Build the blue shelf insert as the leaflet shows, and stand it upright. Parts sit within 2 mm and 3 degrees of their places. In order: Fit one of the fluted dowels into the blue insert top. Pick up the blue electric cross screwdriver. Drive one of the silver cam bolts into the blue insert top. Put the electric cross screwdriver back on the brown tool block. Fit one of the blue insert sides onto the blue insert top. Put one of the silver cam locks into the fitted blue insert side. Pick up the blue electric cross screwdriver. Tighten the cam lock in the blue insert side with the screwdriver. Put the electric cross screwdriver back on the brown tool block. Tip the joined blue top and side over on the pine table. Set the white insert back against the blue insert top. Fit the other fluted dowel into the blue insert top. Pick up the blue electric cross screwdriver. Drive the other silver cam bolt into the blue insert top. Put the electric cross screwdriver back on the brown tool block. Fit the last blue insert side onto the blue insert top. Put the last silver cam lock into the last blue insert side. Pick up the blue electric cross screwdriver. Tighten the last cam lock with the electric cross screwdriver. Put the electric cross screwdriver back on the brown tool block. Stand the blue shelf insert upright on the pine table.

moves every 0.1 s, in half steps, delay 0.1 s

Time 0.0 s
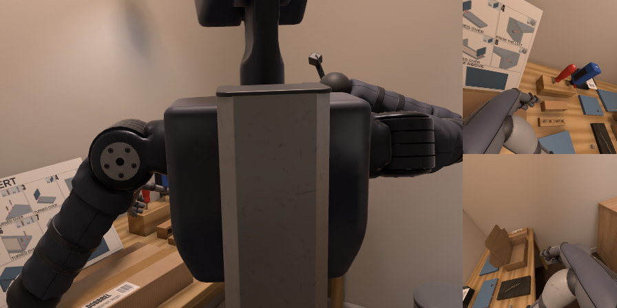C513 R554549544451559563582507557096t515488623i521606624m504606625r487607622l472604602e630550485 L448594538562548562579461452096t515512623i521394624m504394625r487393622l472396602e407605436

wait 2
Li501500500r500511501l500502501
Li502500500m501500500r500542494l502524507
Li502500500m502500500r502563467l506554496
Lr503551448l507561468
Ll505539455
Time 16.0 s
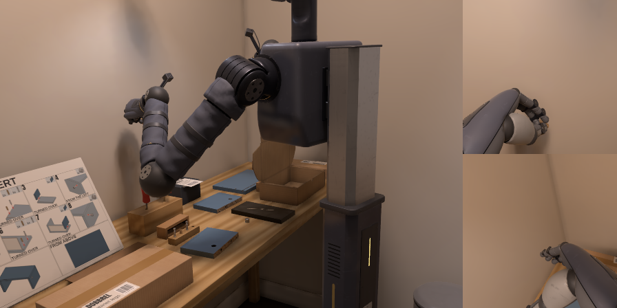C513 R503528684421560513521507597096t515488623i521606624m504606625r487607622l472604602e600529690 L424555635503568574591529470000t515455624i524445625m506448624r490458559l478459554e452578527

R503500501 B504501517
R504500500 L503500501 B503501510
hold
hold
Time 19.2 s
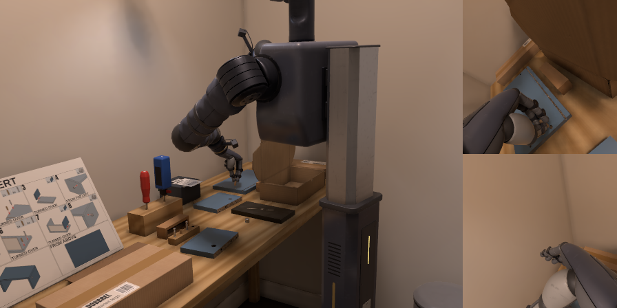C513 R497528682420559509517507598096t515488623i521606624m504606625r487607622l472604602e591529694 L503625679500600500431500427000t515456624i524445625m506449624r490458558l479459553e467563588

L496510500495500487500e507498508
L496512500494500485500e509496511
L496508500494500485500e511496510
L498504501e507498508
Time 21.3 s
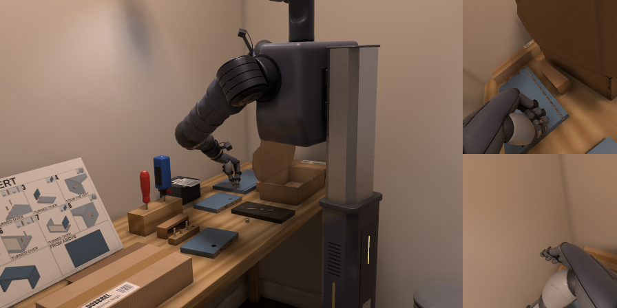C513 R496528682420560509517507598096t515488623i521606624m504606625r487607622l472604602e591529694 L502629680512599495432505427000t515456624i524445625m506449624r490458559l478459554e469561591

hold
Lt501498499i499501499m500499500r500500501l501500501
Lt500503500i499498500m500495501r500500502l501501502
Lt500509501i500495500m500491501r500499504l500501504
Lt500511501i500494500m500490501r500501505l500500503
Li500495500m500491502r500502504l500500503
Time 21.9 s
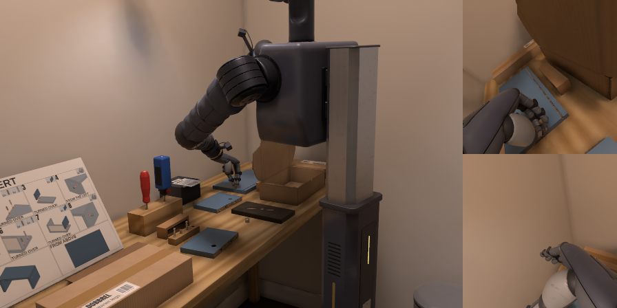C513 R496528682420559509517507598096t515488623i521606624m504606625r487607622l472604602e591529694 L502629680512599495432505427000t515459624i524443625m506446624r490458561l479460556e469561591

Li499497500m500493501r500502503
L500498500m501494501
Lm501495501
Ll500501501e497492502
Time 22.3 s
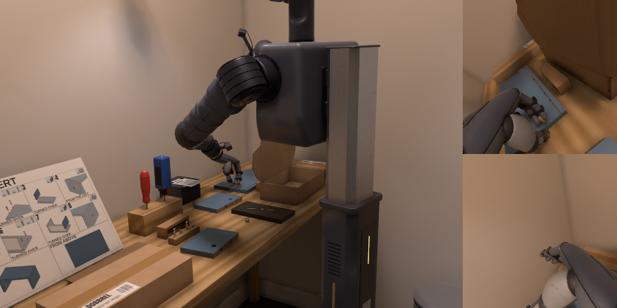C513 R496528682420559509517507598096t515488623i521606624m504606625r487607622l472604602e591529694 L502629680512599495432505427015t515467624i524437626m506438625r490460566l478460559e469561591

Li499502499
L500492500503500505500i499503499
L502482499506500515500i499504499m501498501l501500500e474480495
L505478501508500518500m501499501
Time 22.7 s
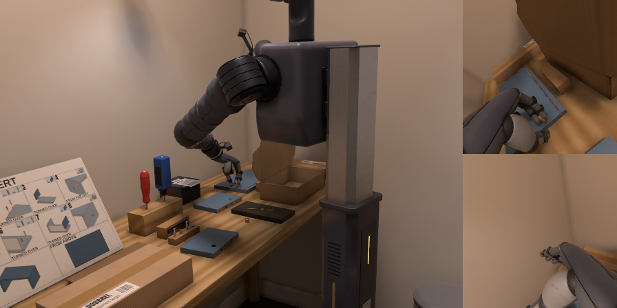C513 R496528682420559509517507598096t515488623i521606624m504606625r487607622l472604602e591529694 L502628680511599495432504427016t515467625i524436625m506437625r490460566l478461560e468560591

L510484506506500515500i499503500
L517492513502500508500m500501501
L522496517i499502500m500502500
L517502513i499501500m500503500
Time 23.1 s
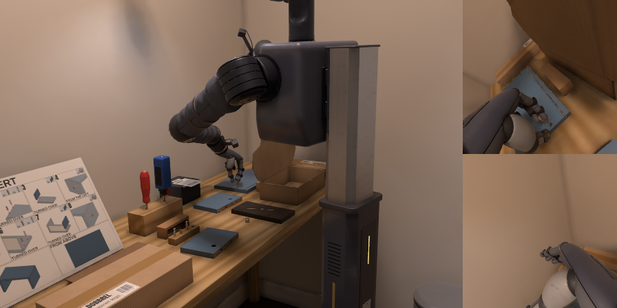C513 R496528682420560510517507598096t515488623i521606624m504606625r487607622l472604602e592529694 L504625681501600500431500427015t515467625i524440625m507435626r490460566l479461559e465556592

L508508507m500503499
L500514500i499499500m500503499
L499518498m500503498
L500518500i500498500m501503498
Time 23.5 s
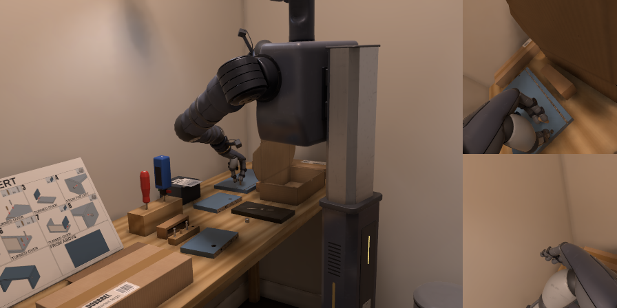C513 R497528682420559509517507598096t515488623i521606624m504606625r487607622l472604602e592529694 L506626683500600500432500427014t515468625i523441625m506437626r490460566l479461559e469556594

L501518502m501503499
L499520498i500496501m501503499
L499522498i500496501
L497516499
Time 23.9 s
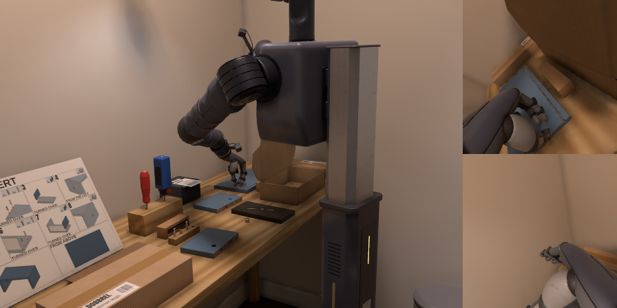C513 R497528682420559510517507598096t515488623i521606624m504606625r487607622l472604602e591529694 L507630683501600500431500427013t515468625i523440625m507439625r490460566l479461559e471558594

Li501499500m500499500
L500500500501500502500i501501500
hold
hold
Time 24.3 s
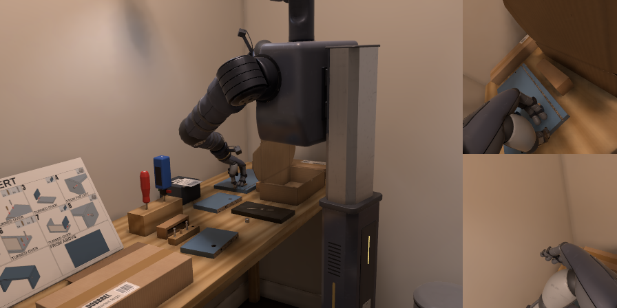C513 R496528682420559509517507598096t515488623i521606624m504606625r487607622l472604602e591529694 L506632683500600500431500427014t515467625i524438625m507440625r490460566l479461559e472559594

hold
L499488498
L496474498
L491466496
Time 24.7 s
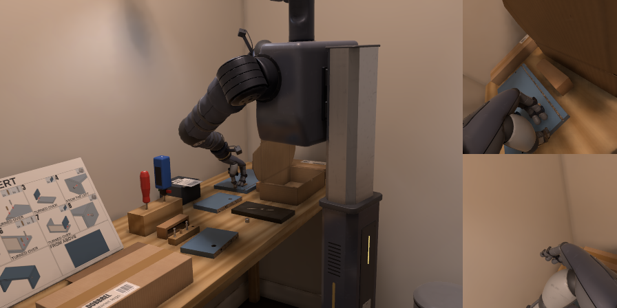C513 R496528682420559509517507598096t515488623i521606624m504606625r487607622l472604602e591529694 L506631683500600500431500427014t515467625i524439625m507439625r490460566l479461559e471559594

L482464492
L477462488e463478489
L477466488e465478488
L486480492
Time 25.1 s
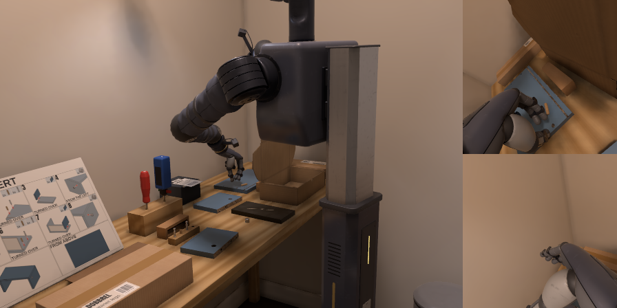C513 R497528682420559509517507598096t515488623i521606624m504606625r487607622l472604602e592529694 L503623681500600500432500427014t515467625i524439625m507439625r490460566l479461559e465555592

L496492498
L500498500
hold
hold
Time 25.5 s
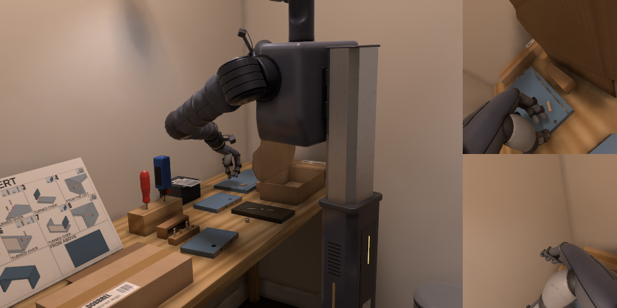C513 R496528682420559509517507598096t515488623i521606624m504606625r487607622l472604602e591529694 L501621681500600500431500427014t515467625i524439625m507439625r490460566l479461559e462554591

Lt500505501i500493502m499503498
Lt499518502i498479503m498513486
Lt500533501i496466501m499517468
Lt500538498i493465497m500512459
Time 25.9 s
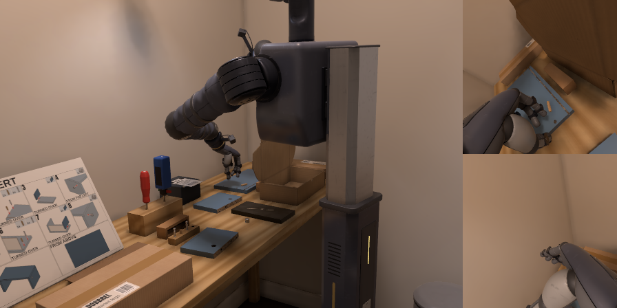C513 R496528682420559509517507598096t515488623i521606624m504606625r487607622l472604602e591529694 L501621681500600500431500427027t515478626i523425628m505448616r490460566l479461559e462554591

Lt501528496i493476495m501504470
Lm501501485
Lm501501494
Lm500500495
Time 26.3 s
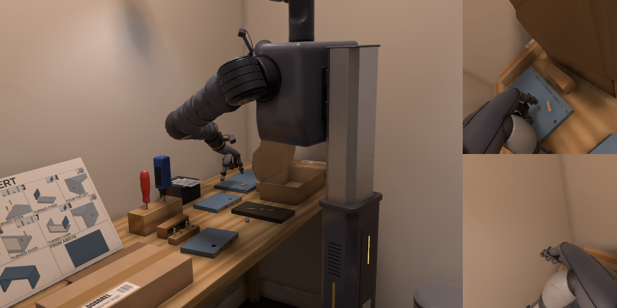C513 R496528682420559509517507598096t515488623i521606624m504606625r487607622l472604602e591529694 L501621681500600500431500427071t515511623i516394624m506457578r490460566l479461559e462554591

L498500501499496498500t499492501i499504501
L496502505502480492500t500485501i500512502
L492504507503462485500t500484497i500511501
L491504508502454480500t500487492i500513496
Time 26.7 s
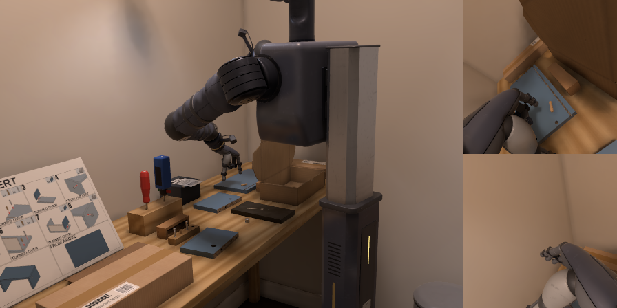C513 R497528682420559509517507598096t515488623i521606624m504606625r487607622l472604602e591529694 L501621681504600501439503421056t515501624i515403626m506457574r490460566l479461559e461554590

L491504508504454479500t501487483i500511490
L495502507503454477500t501490486i501514483
L497502506503456473500t501488490i501511486e488514479
L499502505501458469500t500489497i501510493
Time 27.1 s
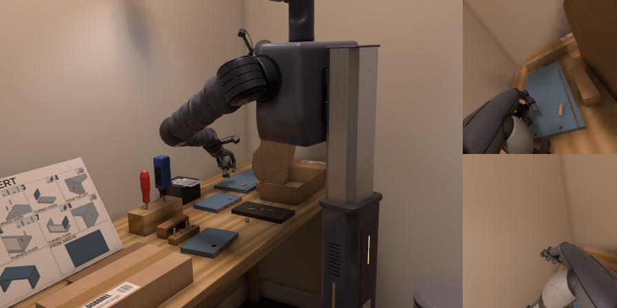C513 R496528682420559509517507598096t515488623i521606624m504606625r487607622l472604602e591529694 L500622683519598506471512405031t517485608i516421612m506457574r490460566l479461559e458558585

L499504505501458469500t501488499i501510498
L503504505501458469500t501491500i502512500
L507506505499458470500i501505500
L520512507496458473500t500497500i500505500
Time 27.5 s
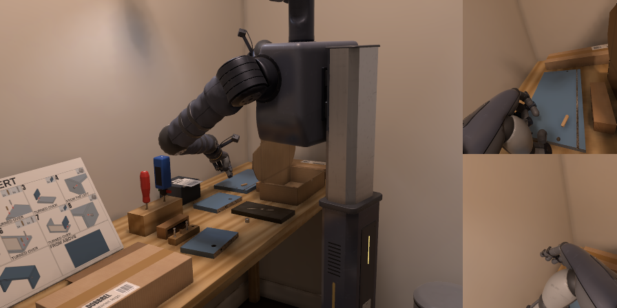C513 R496528682420560509517507598096t515488623i521606624m504606625r487607622l472604602e591529694 L500622685538591516505515401012t517472607i518434608m506457574r490460566l479461559e458563580

L531516510492458475500t500501500i500501500
L545522513489456477500t500501498i501507497m500500499r500500499l500500499
L550526515486458480500t500501500i500502500m500499500r500499500l500500501e568540509
L536520509488474488500t500497499i500504499l500500499e542518513
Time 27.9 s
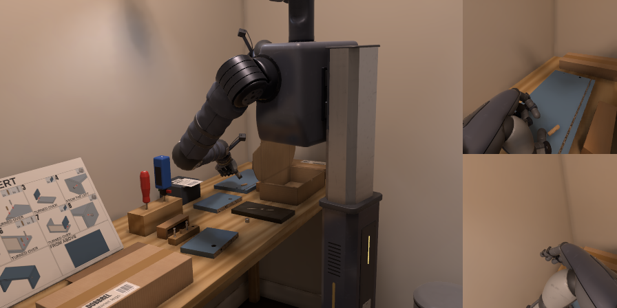C513 R496528682420560509517507598096t515488623i521606624m504606625r487607622l472604602e591529694 L509626687548585523537504407009t518471606i518438607m506457574r490460566l479461559e468575577

Lt501489496i502509496m500500498r500500498l500499498e513504506
Lt500498500i500501500m500500501r500501500l501500500
L499498498i499496502m500500501r500500501l500500501
L502500499t499508503i498490503
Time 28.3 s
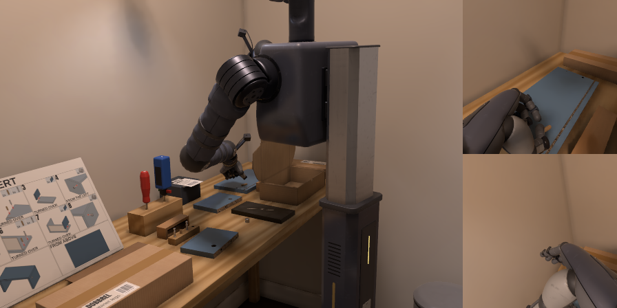C513 R496528682420560509517507598096t515488623i521606624m504606625r487607622l472604602e591529694 L511628688549584524544500410001t518465605i519442606m506456573r490460565l479461559e473577579

L503512501
L504524502e503496505
L503528501e502494508
L501526502e502494508
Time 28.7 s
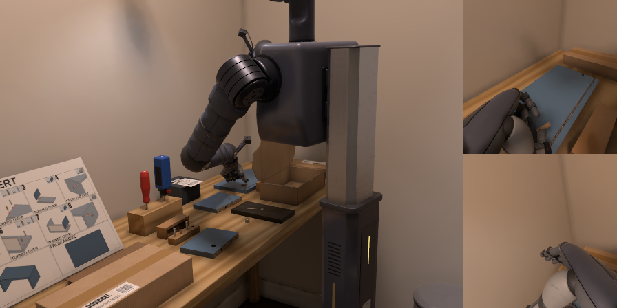C513 R497528682420559510517507598096t515488623i521606624m504606625r487607622l472604602e591529694 L512631689549584524544500410012t517472607i517434608m506456574r490460566l478461560e474577579

L500524500e503496505
L500518500e501496506
L501516502e501494506
L500516500e500494507
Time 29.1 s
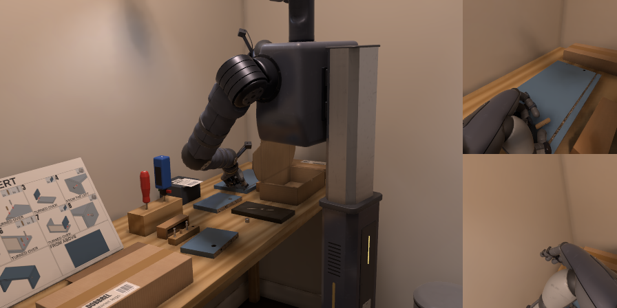C513 R496528682420559509517507598096t515488623i521606624m504606625r487607622l472604602e591529694 L512636689549584524544500410012t517472607i517434608m506456574r490460566l478461560e474576581

Le499496503
hold
L499508498500500500500
Lr500500499
Lt499501500
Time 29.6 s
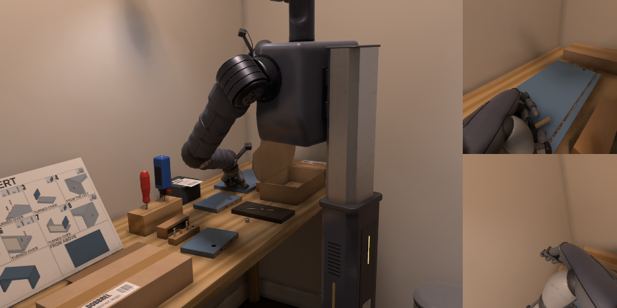C513 R497528682420559510517507598096t515488623i521606624m504606625r487607622l472604602e591529694 L512636689549584524544501410012t518472606i518434608m506456574r490459566l478461560e474575582

hold
L499508498498498501500r500501500
L499506498495498507500
L499506498492500514500
L499506498494500513500
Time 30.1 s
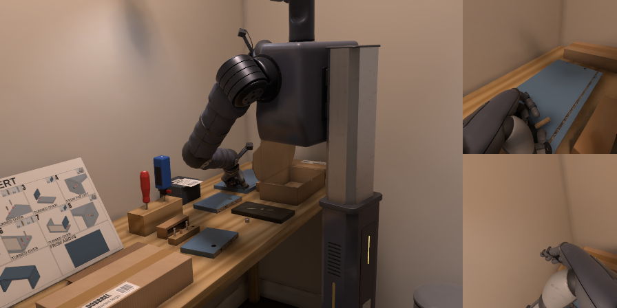C513 R497528682420559510517507598096t515488623i521606624m504606625r487607622l472604602e591529694 L512637689546586523544500410012t518472606i518434607m506456574r490460566l478461560e475575582

hold
Lt498500501r500499500
hold
Lt499497501i500504500
Lt499496500i500505500
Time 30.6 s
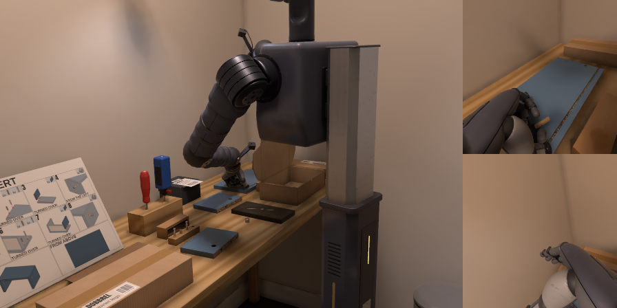C513 R497528682420559510517507598096t515488623i521606624m504606625r487607622l472604602e591529694 L512637689542588522544501410012t518472606i518434608m506456574r490460566l478461560e475574583

Lt500496500
Li501505500
Lt500498501
Lt499498501i500504501
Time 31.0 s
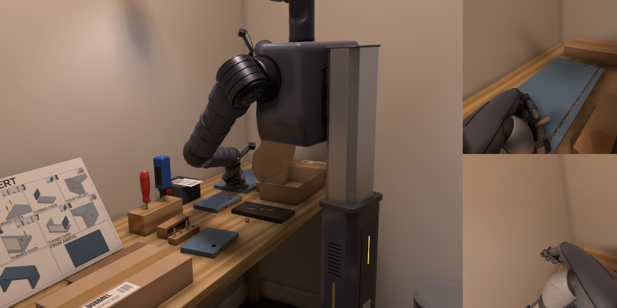C513 R497528682420559510517507598096t515488623i521606624m504606625r487607622l472604602e591529694 L512637689542588522544501410005t518468606i518440607m506456574r490460566l478461560e475574583

Lt499497501i500504501
Lt499497500i500505500
Lt499497500i500505500
Lt499497500i500505500
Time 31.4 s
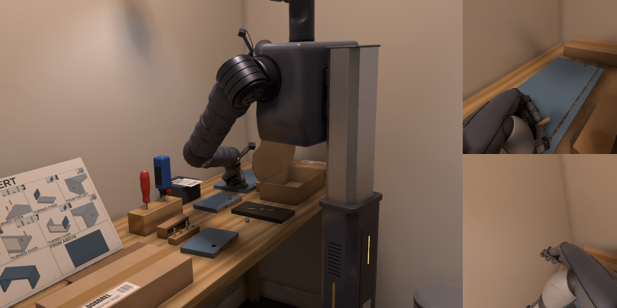C513 R497528682420559510517507598096t515488623i521606624m504606625r487607622l472604602e591529694 L512637689542588522544501410000t518465606i519445608m506456574r490460566l478461560e475574583

Lt499501500i500501500
Lt500499499i501502498m500500499r500500499l500500499
Lt500498498i501503497m500500497r500500497l501500497
Lt500497499
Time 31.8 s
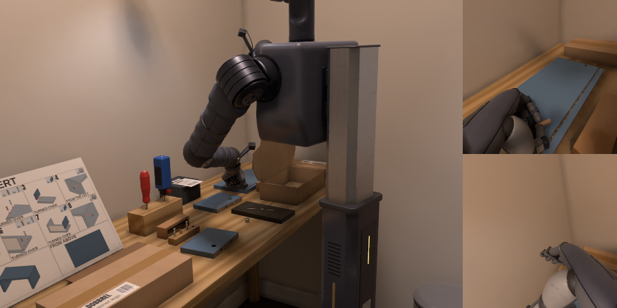C513 R497528682420559510517507598096t515488623i521606624m504606625r487607622l472604602e591529694 L512637689542588522544501410000t518464605i519446607m506456574r490460565l478461559e475574583

Li500503499m500500497r500500497
Lm500500497r500500497l500500498
Lm500500497l500500498
L499504498m500500497r500500497l500500498
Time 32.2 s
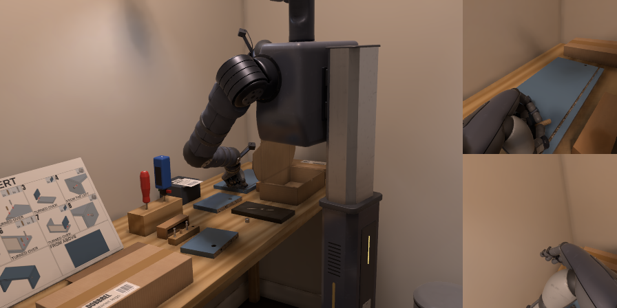C513 R497528682420559510517507598096t515488623i521606624m504606625r487607622l472604602e591529694 L512637689542588522544501410000t518464605i519446607m506456569r490460562l479461556e475574583

L499500498m500500497r500500497l500499498
L499496498
L499492498t500497499i501504499m500500497r500499498l500499498
L500486500t500498499i500503499m500499499l500499499
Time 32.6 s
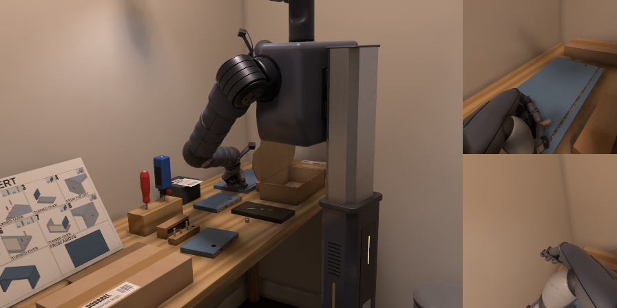C513 R496528682420559509517507598096t515488623i521606624m504606625r487607622l472604602e591529694 L512636689542588521544500410000t518464606i519446608m506456566r490460559l479460553e475574583

L500484500i500502499r499499500l500500501e487488505
L500482500m500500502r499499502e483482507
L500482500e482484506
L500482500m500501502e487486505
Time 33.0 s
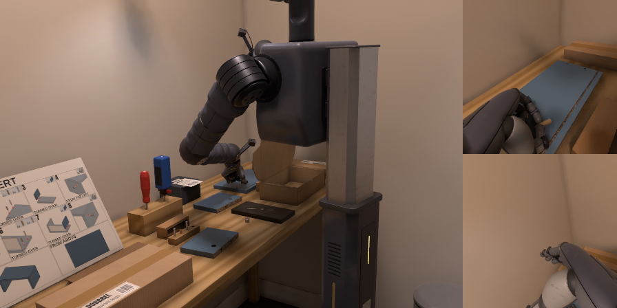C513 R496528682420559509517507598096t515488623i521606624m504606625r487607622l472604602e591529694 L512633689542588521545501410000t518464606i519447608m506456566r490459559l478459554e473572584

hold
hold
L499500498
hold
R501506502501500497500 L497496502
